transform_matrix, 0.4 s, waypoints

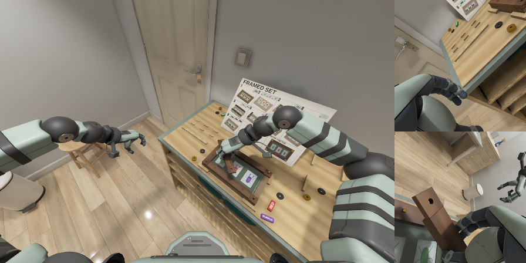R 444 -125 964, 16 3 -99, -19 98 0, 25, tips 12 21 104, 20 59 105, 5 58 105, -9 36 47. L 480 266 972, -1 0 -100, -82 57 0, 43, tips 12 -11 105, 20 -67 106, 5 -67 105, -9 -34 55. Base. Head 0 47. Camera 133 0 1450, 68 0 -73, 0 -100 0
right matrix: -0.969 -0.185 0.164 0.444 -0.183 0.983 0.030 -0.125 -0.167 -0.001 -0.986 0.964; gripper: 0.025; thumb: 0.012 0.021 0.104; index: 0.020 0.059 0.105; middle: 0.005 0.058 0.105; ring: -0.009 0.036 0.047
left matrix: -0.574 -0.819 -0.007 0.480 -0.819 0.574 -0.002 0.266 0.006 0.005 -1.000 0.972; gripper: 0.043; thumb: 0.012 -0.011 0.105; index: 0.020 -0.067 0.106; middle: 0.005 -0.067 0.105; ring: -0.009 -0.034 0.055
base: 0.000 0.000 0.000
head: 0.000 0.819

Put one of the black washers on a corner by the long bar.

right matrix: -0.969 -0.185 0.164 0.444 -0.183 0.983 0.029 -0.125 -0.167 -0.002 -0.986 0.965; gripper: 0.009; thumb: 0.013 0.038 0.099; index: 0.019 0.053 0.103; middle: 0.005 0.047 0.101
left matrix: -0.574 -0.819 -0.008 0.480 -0.819 0.574 -0.003 0.266 0.007 0.004 -1.000 0.972; thumb: 0.013 -0.011 0.105; index: 0.020 -0.068 0.105; ring: -0.009 -0.034 0.054
base: 0.028 0.057 -0.216
